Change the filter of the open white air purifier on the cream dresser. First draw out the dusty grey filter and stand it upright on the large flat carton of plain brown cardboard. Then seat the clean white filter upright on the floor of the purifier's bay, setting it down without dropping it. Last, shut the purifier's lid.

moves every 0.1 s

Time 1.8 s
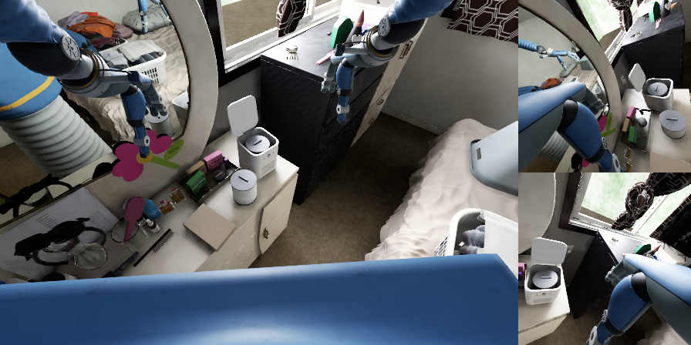C551 R569613418500600500494500600154t526483696i537667699m507668700r478668694e581465311 L423610378500600500506500400154t526517696i537333698m507332700r478331694e422451285

R500498498 L500499498
Ri499500500m500497500
Ri496500500m500469498r500484502
Ri493500499m501430477r500434490 L500498499
Ri492500499m503415440r502407454
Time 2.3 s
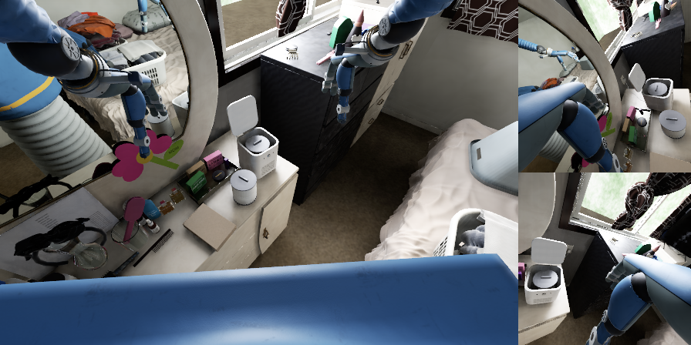C551 R569612418500600500494500600140t526483696i533666698m507631695r478642695e581465311 L423610378500600500506500400154t526517696i537333698m507332700r478331694e422451285

Ri494501499m503439433r504421417
Rm503475453r504464427
Rm501494482
R500499499m500498490r500500489
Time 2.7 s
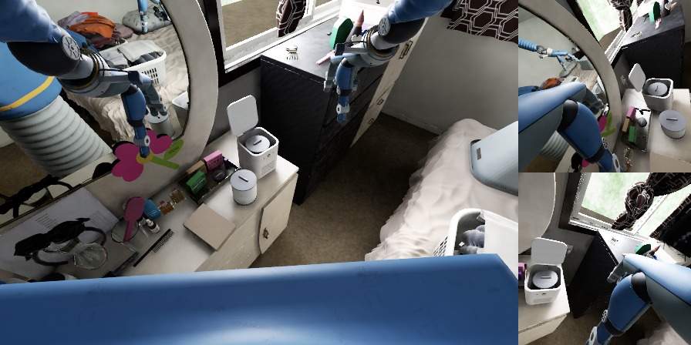C551 R569612418500600500494500600111t527482696i527668697m511571627r482564609e580465311 L423609378500600500506500400154t526517696i537333698m507332700r478331694e422451285

Rm500500493
Rt500502501i499490503m500500495
R498500499t500510502i499481503
R496501500500499500500t500511502i500482502
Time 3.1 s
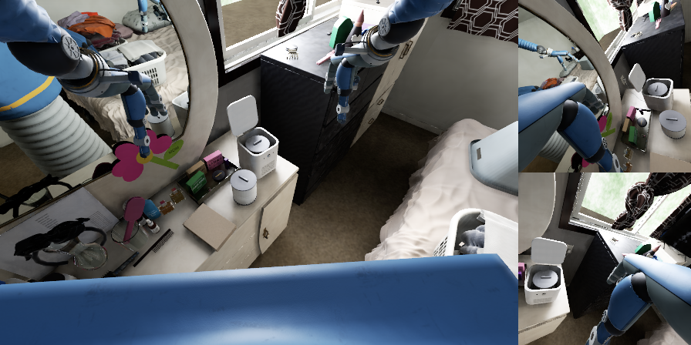C551 R569613418500600500494500600102t527486697i526657700m510570620r481564607e581465311 L423609378500600500506500400154t526517696i537333698m507332700r478331694e422451285

R492504501501498500500t500511501i500490500
R488507503501497500500t500511500i500492499
R482511505501496500500t500510500i500490500
R477514507501495500500t500510500i500490500
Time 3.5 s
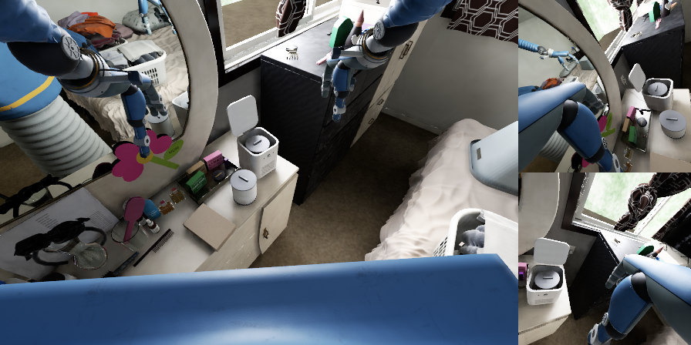C551 R566615419500600500492500600079t527501698i526641700m510570620r481564607e580467313 L423609378500600500506500400154t526517696i537333698m507332700r478331694e422451285

R472517509502494501500t500510500i500489500
R469519509502493501500t500510500i500490500
R466521510502492501500t500509500i500489500
R466521510502492501500t500509500i501488492
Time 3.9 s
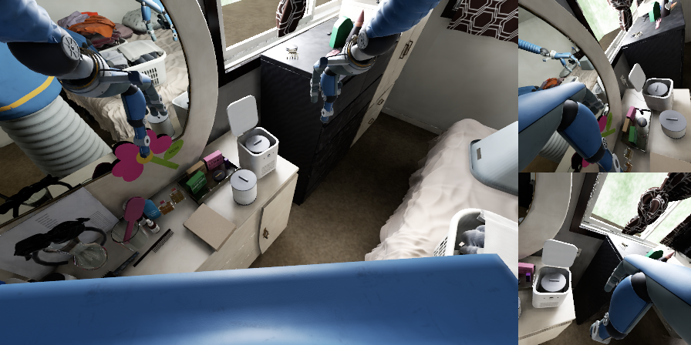C551 R557621423500600501485499599060t527513698i527628700m510570620r481564607e578472318 L423609378500600500506500400154t526517696i537333698m507332700r478331694e422451285

R466522510502492501500t500509499i502488486
R465522511503492501500t500509500i504488480
R466522511503492501500t500510496i503490486
R465522511503492501500t501510490i502490493
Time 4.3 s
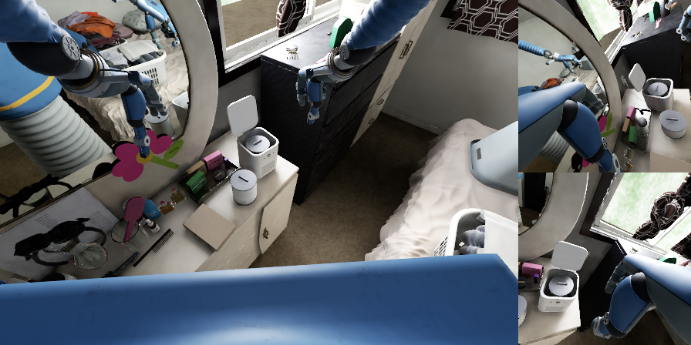C551 R546628427499600502476497597040t527525697i531610680m510570620r481564607e575479324 L423609378500600500506500400154t526517696i537333698m507332700r478331694e422451285

R466522510503492501500t502511483i500498499
R465522511503492501500t502509482i500496500
R466522511503492502500t501511488i500498500
R466522511503492502500t500510495
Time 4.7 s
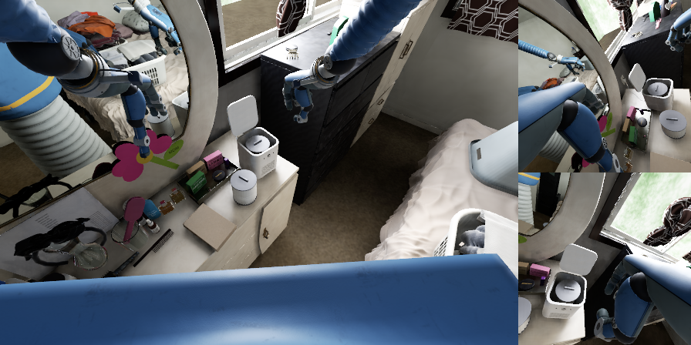C551 R536636430499600504468496594023t529539678i531605679m510570620r481564607e573487329 L423609378500600500506500400154t526517696i537333698m507332700r478331694e423451285

R466522511503492502500t500500503i501497499m500500499r500500499
R467522511503492501500t500494502i500499500
R466523510503492501500t500503498
R467524510503493501500t501512495i501496498m500500499r500500499
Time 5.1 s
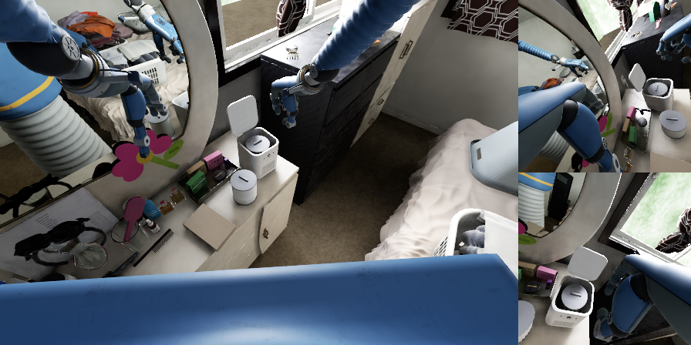C551 R525643434498600505459494591022t529539678i531604678m511570619r481564606e571496334 L423609378500600500506500400154t526517696i537333698m507332700r478331694e423451284

R468525510503493502500t500500498i500501500m500500501r500500501
R470526511503494502500t500501500m500500501r500500501
R473528510502494502500
R476529510502495501500
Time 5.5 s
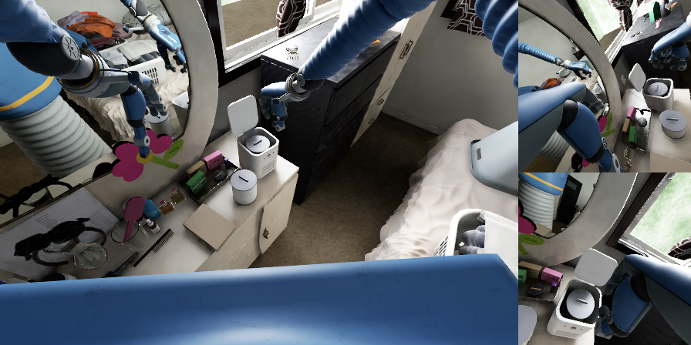C551 R515651438496600506453493588017t529545676i531604678m511570620r481564607e570507339 L423610378500600500506500400154t526517696i537333698m507332700r478331694e423451284

R479528508502495501500
R482527507503496501500
R484526506503497502500
R487526506
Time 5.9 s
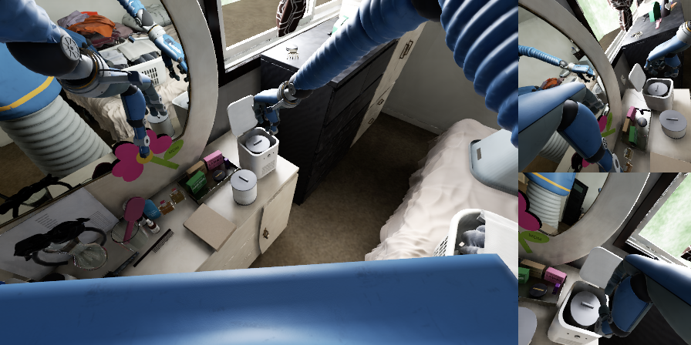C551 R509661441496600507449492585016t529546676i531605678m511570620r481564607e569518342 L423610378500600500506500400154t526517696i537333698m507332700r478331694e423451284

R488526505502498501500
R490526505
R491527505
R492527505502499501500
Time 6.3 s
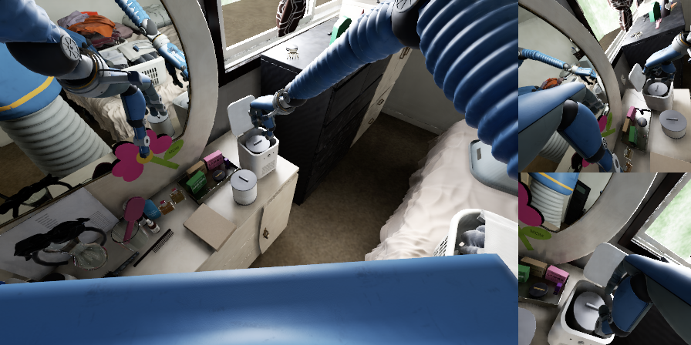C551 R505669443495600507447491584016t529546676i531605678m511570620r481564607e568529344 L423609378500600500506500400154t526517696i537333698m507332700r478331694e423451284

R493527504
R495528503
R496526503
R497523502
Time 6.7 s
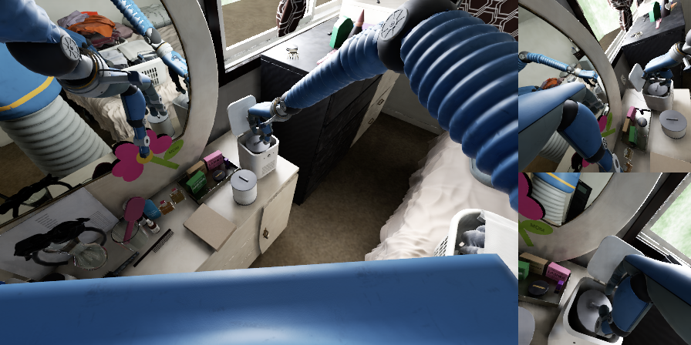C551 R503678445495600508446491584016t529546676i531605678m511570620r481564607e567539345 L423610378500600500506500400154t526517696i537333698m507332700r478331694e423451284

R498517502
R499512500
R500506499
hold
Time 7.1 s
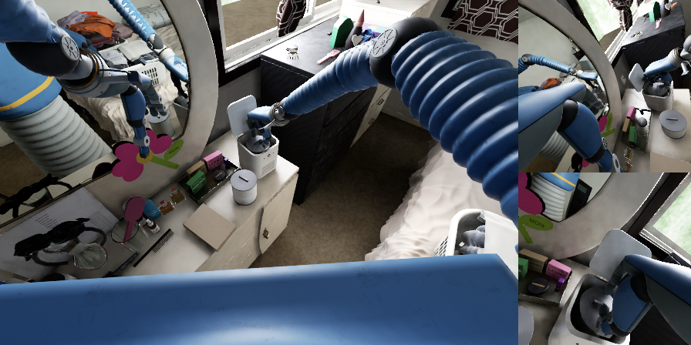C551 R502684446495600508446490584016t529546676i531605678m511570620r481564607e567545346 L423610377500600500506500400154t526517696i537333698m507332700r478331694e423451284

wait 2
R500498498
hold
R500499498t500505500i500495500
R500501497
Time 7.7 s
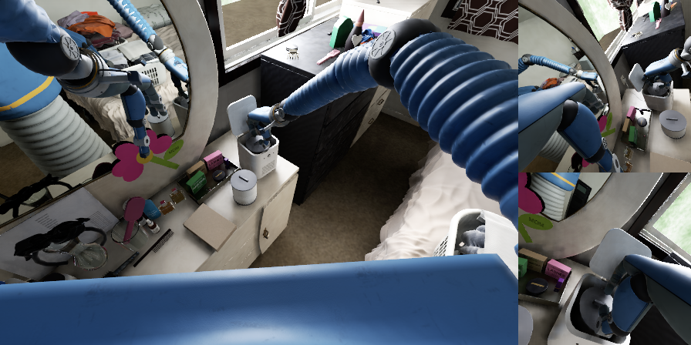C551 R502684446494599509447489584015t529547676i531604678m511570620r481564607e566545346 L423610378500600500506500400154t526517696i537333698m507332700r478331694e423451284

R500503497i500495500
R499505496t500502500i500497500
R499506496
R499506496t500497500i500499500
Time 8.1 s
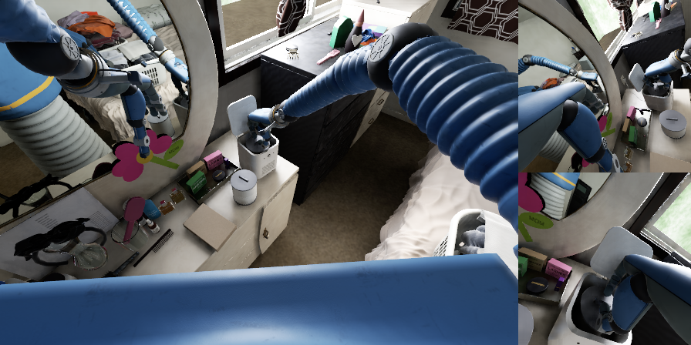C551 R502686446494599509447490584008t529551676i532599679m511570620r481564607e566547346 L423610378500600500506500400154t526517696i537333698m507332700r478331694e423451284

R500506497t500501499i500496499m500500498r500500498
R500506498t500499500i500499500m500501500r500501500
R500506498t500504499i500497499m500500498r500500498
R500506498t500502500i500501500m500500501r500500501
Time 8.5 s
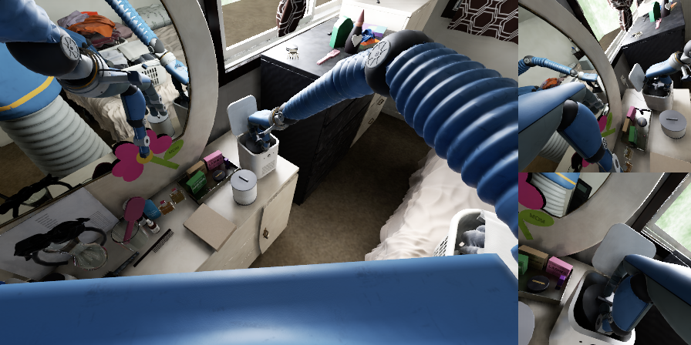C551 R502688446495599509447490584007t529551676i532597678m511570619r481565606e566550346 L423610378500600500506500400154t526517696i537333698m507332700r478331694e423451284

R500506497m500500501
R501497497t500500501
hold
Rt500499502
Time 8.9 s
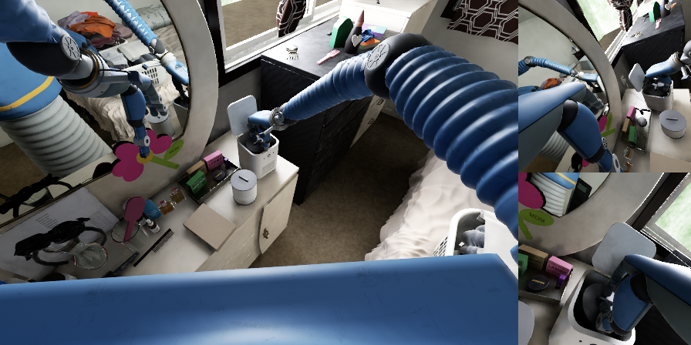C551 R502688447495599509447490584005t530553675i532598678m511570619r481564607e566550346 L423610378500600500506500400154t526517696i537333698m507332700r478331694e423451285

hold
hold
hold
R499498496t499504500i500495500
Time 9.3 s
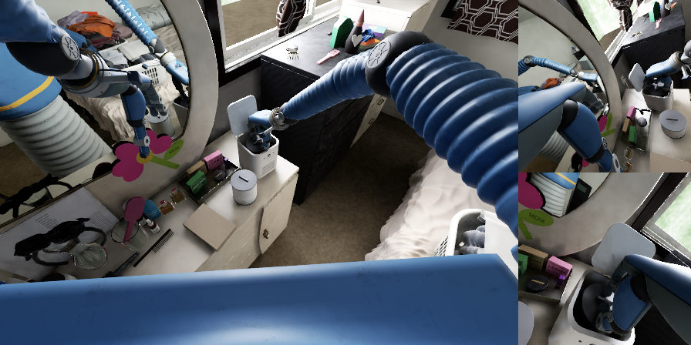C551 R502688446495599509447490584005t530553676i532598678m511570619r481564607e567549346 L423610378500600500506500400154t526517696i537333698m507332700r478331694e423451284

hold
R498498497t500504500
Rt500503500i500495500
Rt500503500
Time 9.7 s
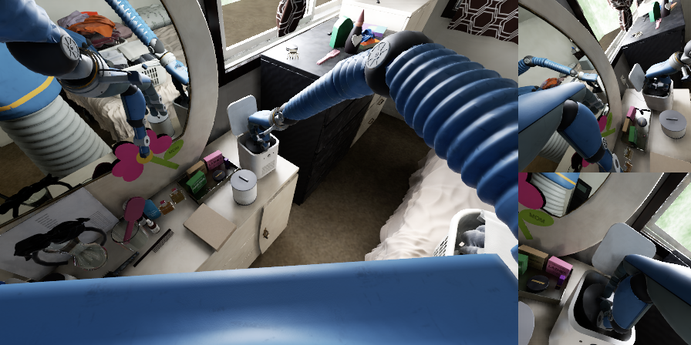C551 R502688446494599509447490584000t529558676i533592679m511570619r481564607e566549346 L423610378500600500506500400154t526517696i537333698m507332700r478331694e423451284

Rt500498500i500495500
Ri500495500
Rt500500499i500499499
R500498497t501506498i501496497m500500497r500500497
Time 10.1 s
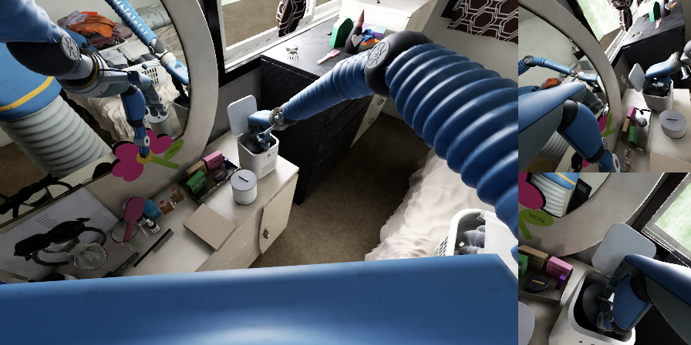C551 R502688446494599509447490584000t529557676i533589679m511570619r481564607e566549346 L423610378500600500506500400154t526517696i537333698m507332700r478331694e423451284

Rt502510496i502493495m500499495r500500495
Rt502511496i502491495m500499495
Rm500500495r500500495
Rt501509497m500500495r500500495
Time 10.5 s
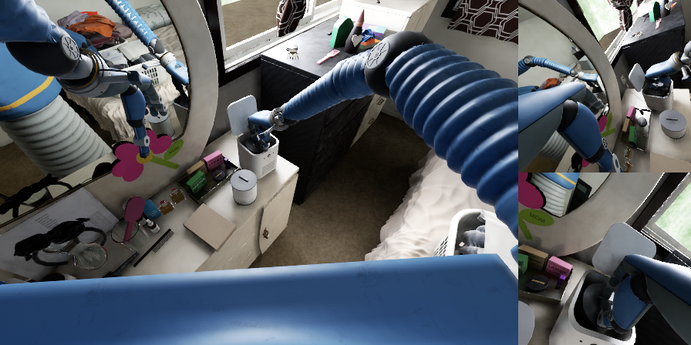C551 R502689446494599509447489584000t530560675i534588677m511570613r481565600e566550345 L423610378500600500506500400154t526517696i537333698m507332700r478331694e423451284

Ri501491496m500500495
Rm500500495r500501496
Rm500500495r500501496
Rm500500495r500501496
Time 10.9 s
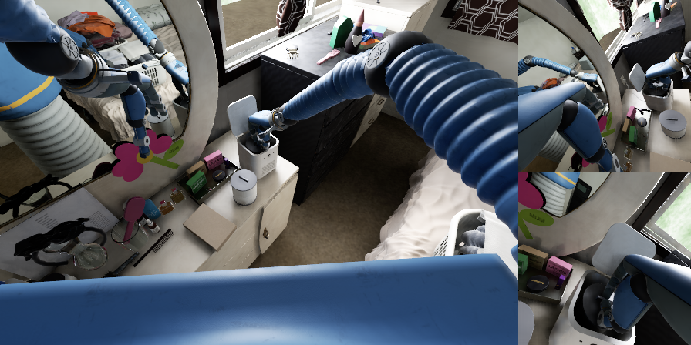C551 R502688446494599509447489584000t529560675i533588678m511570606r481566595e566549345 L423610378500600500506500400154t526517696i537333698m507332700r478331694e423451284

Rm500501495r500501496
hold
R499496496m500502498r500502498
R499495495
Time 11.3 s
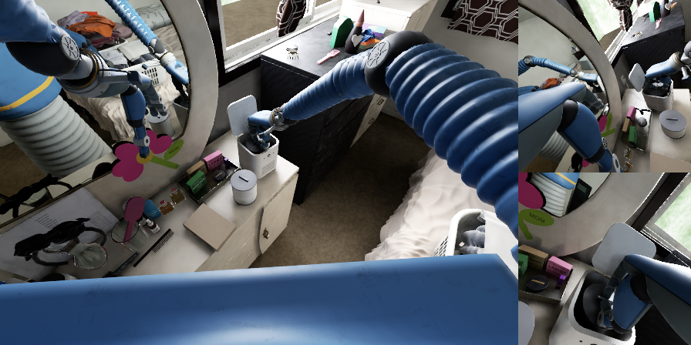C551 R502688446494599509447489584000t529560675i533588678m511571602r481567591e566549345 L423610378500600500506500400154t526517696i537333698m507332700r478331694e423451284

Rm500501499r500502499
hold
hold
hold
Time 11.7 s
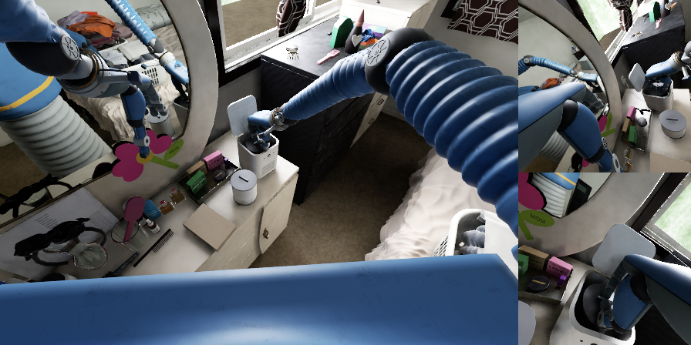C551 R502688446494599509447489584000t529560675i533588678m511572601r481569590e566548346 L423610378500600500506500400154t526517696i537333698m507332700r478331694e423451284

hold
R500491497
R500483497
R500467497
R499452497
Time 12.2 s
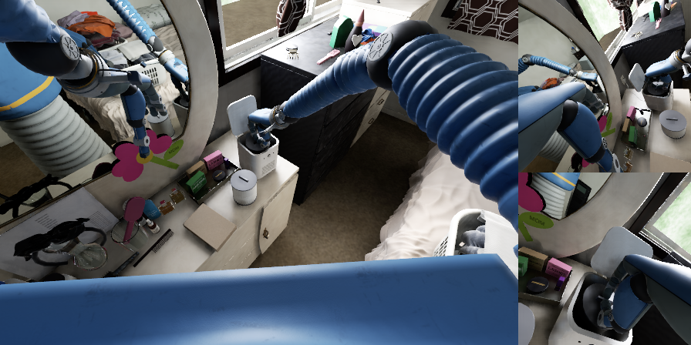C551 R502685445494599509447489584000t529560675i533588678m511572601r481569590e566544345 L423610377500600500506500400154t526517696i537333698m507332700r478331694e422451284

R499440497
R498433497
R498430497
R498430497
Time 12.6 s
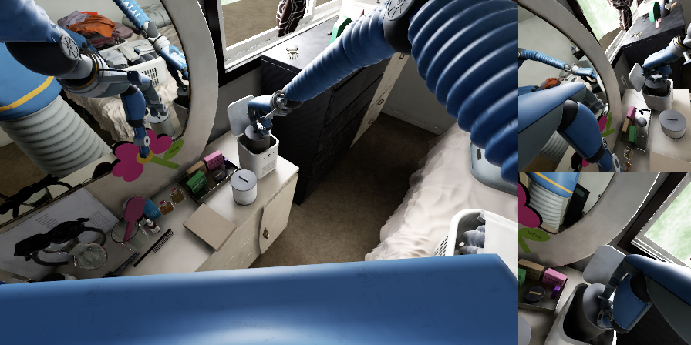C551 R502666446494599511447488584000t529560675i533588678m511572601r481569590e566527344 L423610377500600500506500400154t526517696i537333698m507332700r478331694e422451284

R498429497
R497430494
R491435484498501500500
R484445472498502500500
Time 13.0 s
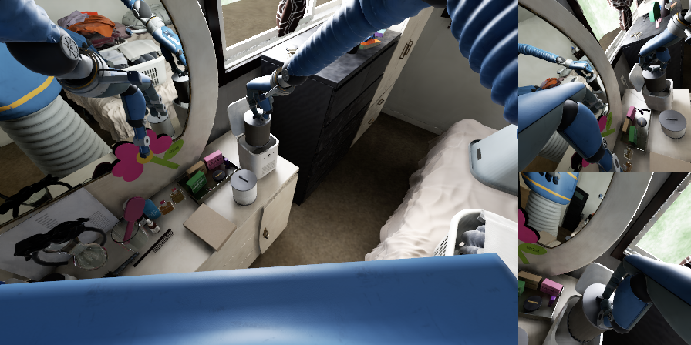C551 R502646445494599510447488584000t529560675i533588678m511572601r481569590e567511340 L423610378500600500506500400154t526517696i537333698m507332700r478331694e422451284

R474465456498504500500
R468485444499505499500
R464502437499507499500
R464511435499507498500
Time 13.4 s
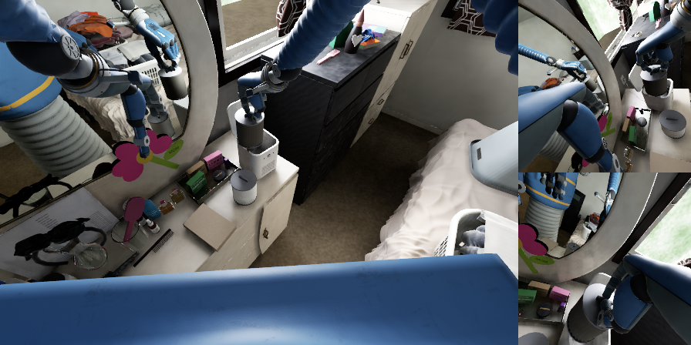C551 R493638431493599510452488587000t529560675i533588678m511572601r481569590e551495331 L423609378500600500506500400154t526517696i537333698m507332700r478331694e423451284

R464515435499508498500
R466515437498507498500e424497464
R470514443498507499500e447501473
R475512450499506499500e472502485
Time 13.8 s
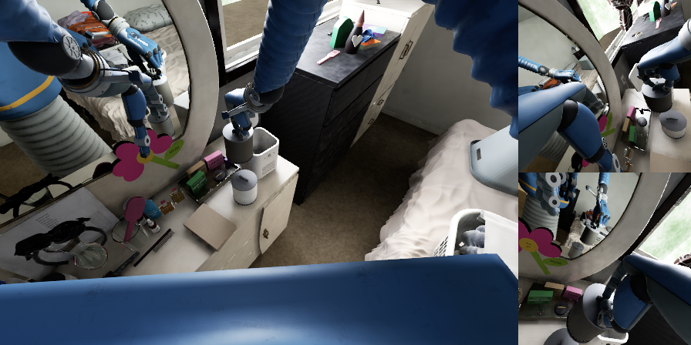C551 R483642412495599511459488590000t529560675i533588678m511572601r481569590e527490318 L423610378500600500506500400154t526517696i537333698m507332700r478331694e424451285

R477511455499505499500e489503495
R476512453498505499500e496503500
R471513447498505499500e498505502
R467515440498506499500e497507503
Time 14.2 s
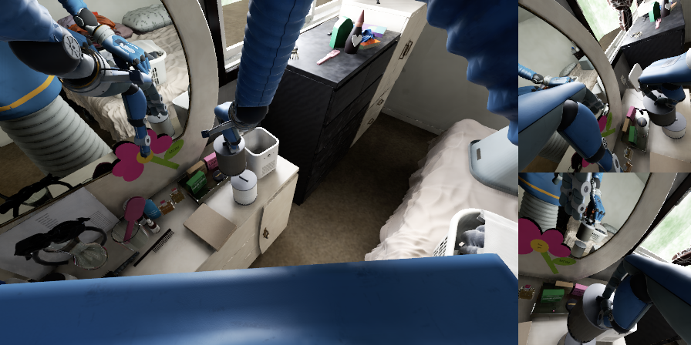C551 R474646398496599511465488593000t529560675i533588678m511572601r481569590e523489316 L423609378500600500506500400154t526517696i537333698m507332700r478331694e424451285

R465516435499506499500e496511505
R465516434499507500500e495516508
R466517434498507500500e499522514
R467522436498507500500e503533522
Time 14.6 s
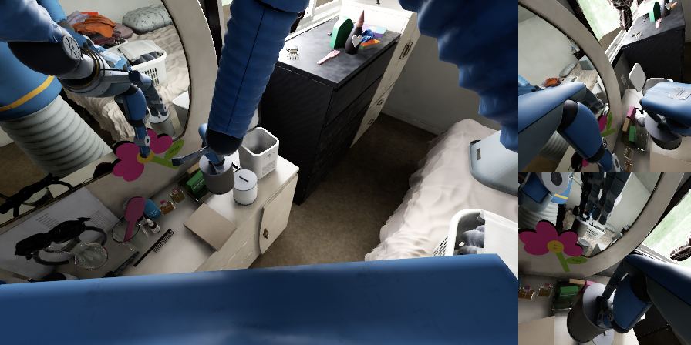C551 R463651379497599512472488595000t529560675i533588678m511572601r481569590e522492317 L423610378500600500506500400154t526517696i537333698m507332700r478331694e424451285

R468528439498506500500e507547530
R472536445498505500500e510562537
R476542454498504500500e515576541
R482547464499503501500e518586541
